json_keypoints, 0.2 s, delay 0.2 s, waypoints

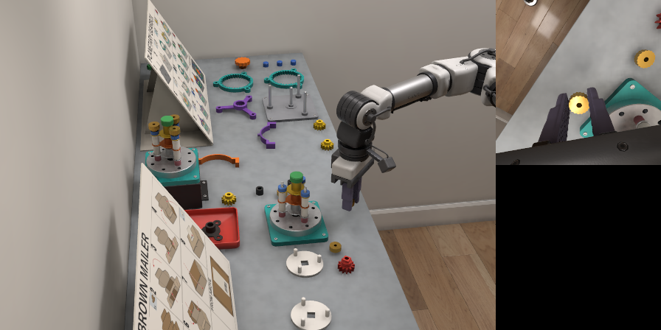R 555 -216 862, 0 0 -100, 65 76 0, 24. Base. Camera 900 930 1740, -9 -83 -55, -99 12 -3
{"arm": {"points": [555.0, -216.3, 981.7, 540.8, -232.4, 861.6, 569.5, -199.4, 861.7]}, "base": [0.0, 0.0, 0.000]}

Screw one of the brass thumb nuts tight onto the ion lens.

{"arm": {"points": [565.5, -214.1, 1072.2, 558.8, -222.2, 952.3, 571.9, -207.1, 952.2]}}
